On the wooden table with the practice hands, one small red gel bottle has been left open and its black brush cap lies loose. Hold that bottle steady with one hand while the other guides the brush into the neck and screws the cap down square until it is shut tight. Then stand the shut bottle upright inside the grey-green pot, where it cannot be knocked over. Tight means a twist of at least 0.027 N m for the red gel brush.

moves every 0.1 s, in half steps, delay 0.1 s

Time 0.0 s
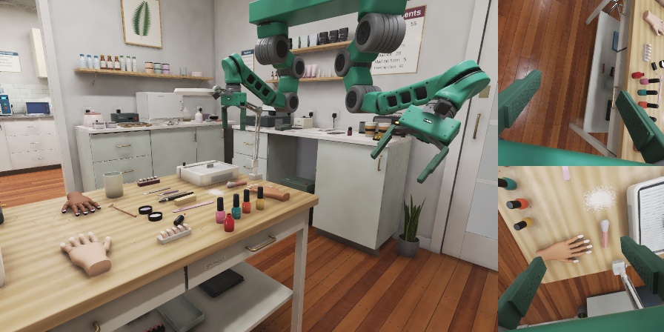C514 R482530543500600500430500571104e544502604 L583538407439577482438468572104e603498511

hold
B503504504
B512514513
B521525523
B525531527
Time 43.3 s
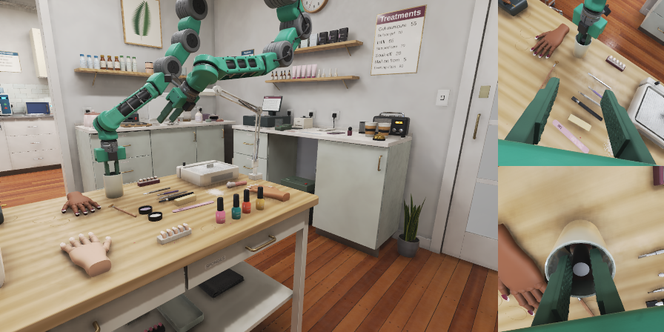C514 R353588534500600500576500565028e403465588 L420520505434569528538500592056e527455553

hold
R501494498
R500490500
R500484500
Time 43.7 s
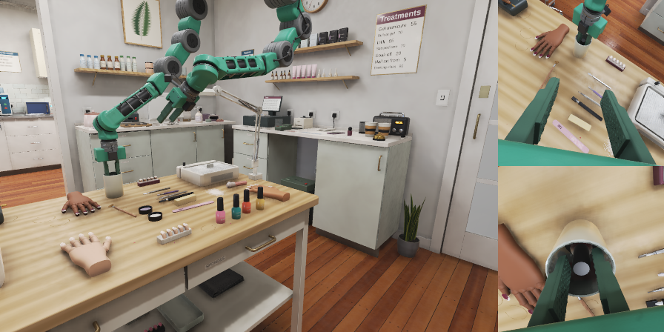C514 R353587534500600500576500565029e403465588 L420520505434569528538500592056e527455553

R501480503
R500474500
R500472500
R500466500
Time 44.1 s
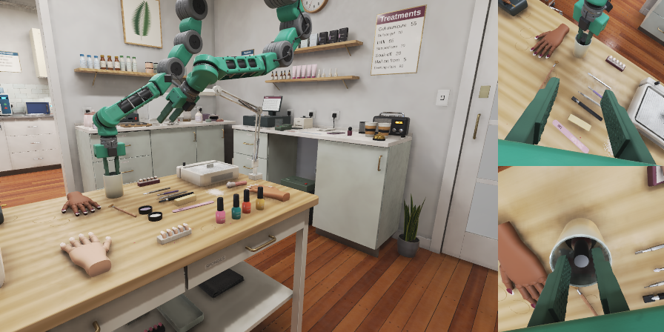C514 R352583534500600500576500565029e405466591 L420520505434569528539500592056e527455553

R500462500
R500454500
R502448501
R503444502495500504500
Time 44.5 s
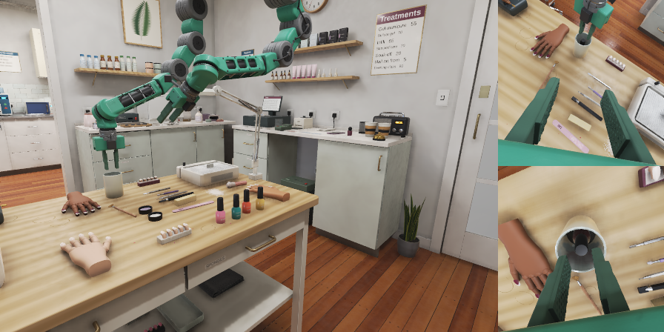C514 R353574534500600500576500565029e409467595 L420520505434569528539500592056e527455553

R507442507489500509500
R513446513482500516500
R515452517476500520500e576516581
R516460518474500524500e576512581
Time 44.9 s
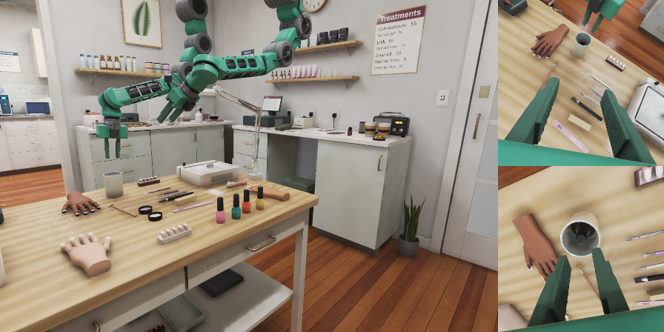C514 R354563535492599491575512565029e418468605 L420520505434569528539500592056e527455552

R516466516475500522500e568504573
R511476512480500518500e552498555
R507486507487500513500e534498535
R502494504493500507500e516498518
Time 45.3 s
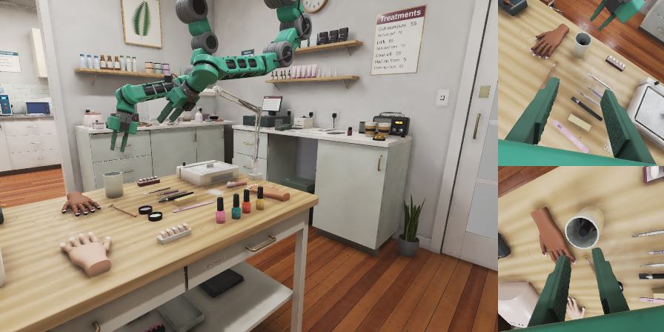C514 R357557538479595477572531562029e431470619 L420520505434569528539500592056e527455553

hold
hold
hold
hold
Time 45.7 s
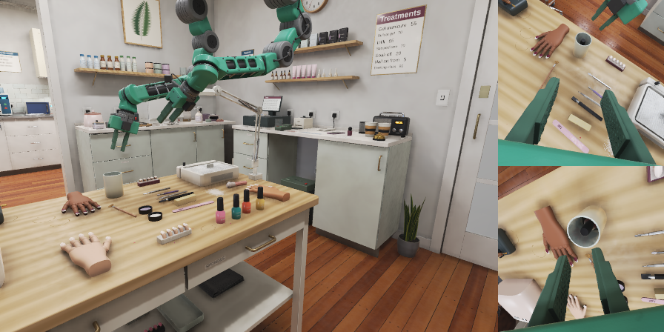C514 R357557539477594475572534561029e433469621 L420520505434569528538500592056e527455553

hold
hold
hold
hold
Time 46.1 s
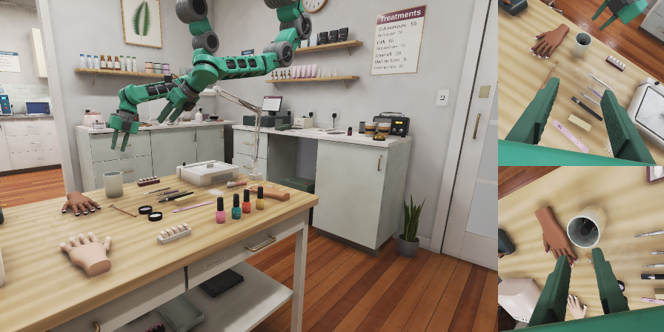C514 R357557539477594475572534561029e433469621 L420520505434569528538500592056e527455553

hold
hold
hold
hold
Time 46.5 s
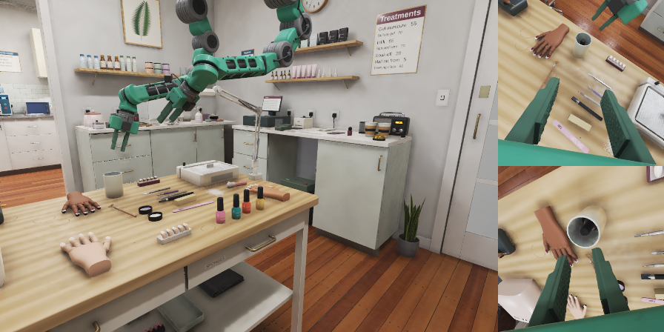C514 R357557539477594475572534561029e433469621 L420520505434569528538500592056e527455553

done
